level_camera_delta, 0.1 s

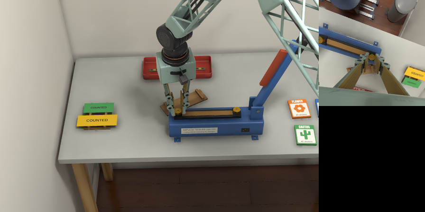R -8 1370 1300, 0 100 0, -98 0 -18, 25. Base. Camera 1486, -4 72 69, 100 5 0

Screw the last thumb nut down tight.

R499500501500540500497 B500500500
